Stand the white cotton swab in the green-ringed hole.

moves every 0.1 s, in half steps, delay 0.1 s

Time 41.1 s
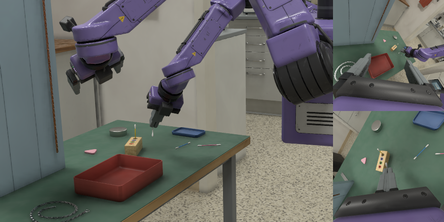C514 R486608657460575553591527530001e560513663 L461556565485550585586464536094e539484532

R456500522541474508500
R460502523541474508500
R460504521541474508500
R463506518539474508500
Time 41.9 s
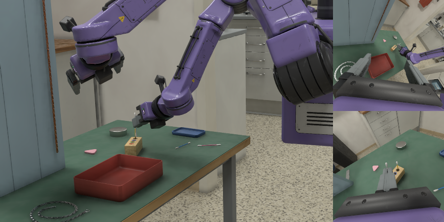C514 R474610664438543565576512564001e549517648 L461556565485550585586464536094e539484532

R488512507534478506500
R493512504527482506500
R497508503522486504500
R499506502
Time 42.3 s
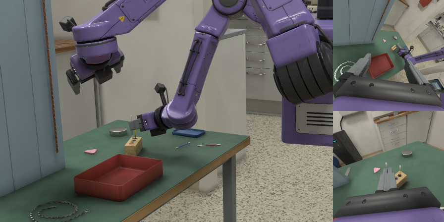C514 R472612665429529564567502574001e545521643 L461556565485550585586464536094e539484532

hold
hold
hold
hold
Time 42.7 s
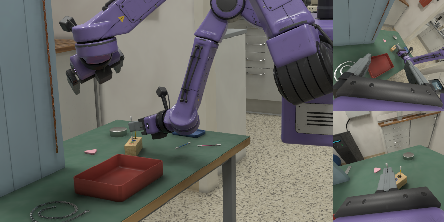C514 R472613665427526563565500576001e545522642 L461556565485550585586464536094e539484532

R500504500
R502508501
R502512501
R502512501
R500512500
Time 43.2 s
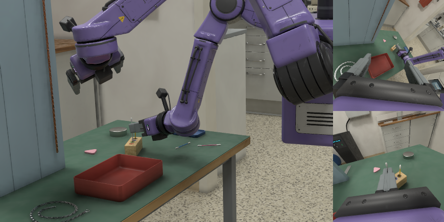C514 R472614665427526563565500576001e544523642 L461556565485550585586464536094e539484532

R500512500
R500514500
R500514500
R500514500
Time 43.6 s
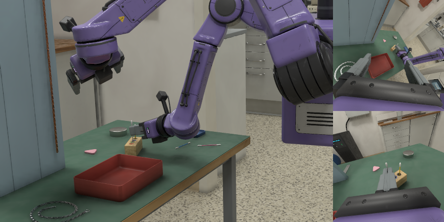C514 R472616665427526563565500576001e543525642 L461556565485550585586464536094e539484532

R500512500
R500512500
R500512500
R501514498
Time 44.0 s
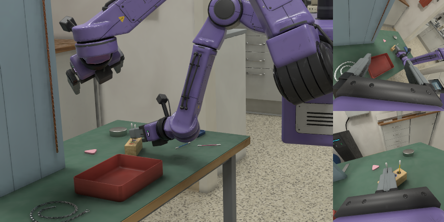C514 R472619665427526563565500576001e543527642 L461556565485550585586464536094e539484532

R501514498
R500514500
R502512501
hold
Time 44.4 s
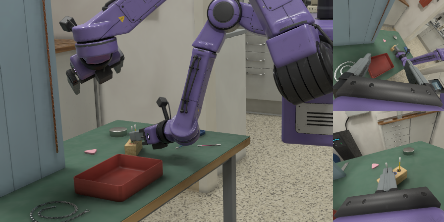C514 R472621665427526563565500576001e542529642 L461556565485550585586464536094e539484532

hold
R500502500
hold
hold
hold
R500500500500500500529
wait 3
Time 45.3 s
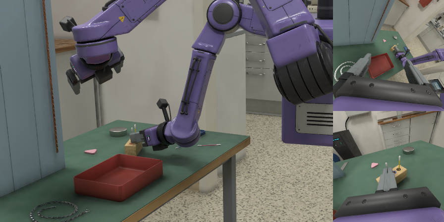C514 R472621665427526563565500576001e542530642 L461556565485550585586464536094e539484532

hold
hold
hold
hold
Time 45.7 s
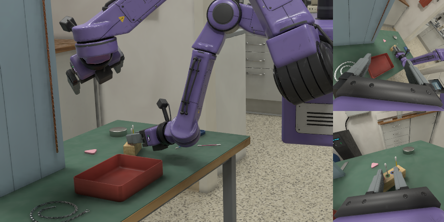C514 R472621665427526563565500576030e542530642 L461556565485550585586464536094e539484532

R503498497
R509496492
R520488483
R531480474
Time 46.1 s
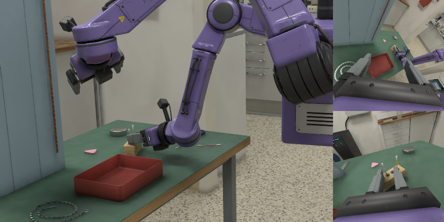C514 R473621664427526563565500576030e542529641 L461556565485550585586464536094e539484532

R540464466e509454478
R545444461e516436476
R545428461e524424476
R542414465e532416483
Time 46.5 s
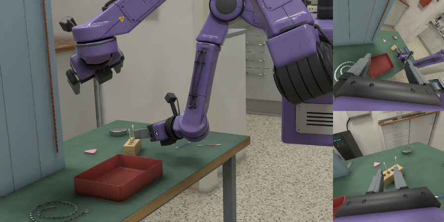C514 R480613658427526563565500576030e544520638 L461556565485550585586464536094e539484532

R534416471e537422488
R525424480e537432495
R515446486
R506468493
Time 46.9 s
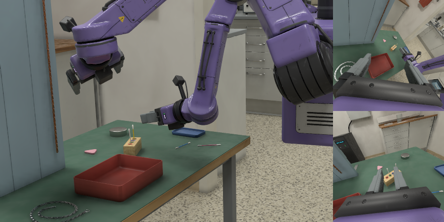C514 R485601654427526563565500576030e550508636 L461556565485550585586464536094e539484532

hold
hold
R500498500
hold
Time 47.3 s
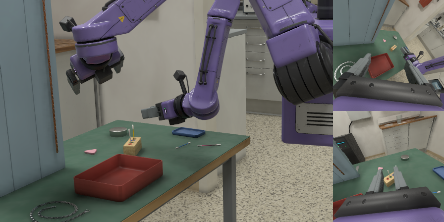C514 R485599654427526563565500576030e551507636 L461556565485550585586464536094e539484532

hold
hold
hold
hold
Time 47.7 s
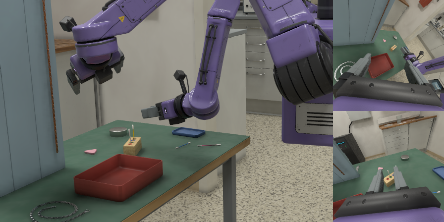C514 R485599654427526563565500576030e551507636 L461556565485550585586464536094e539484532

hold
hold
hold
hold
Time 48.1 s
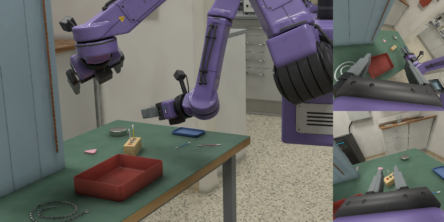C514 R485599654427526563565500576030e551507636 L461556565485550585586464536094e539484532

done
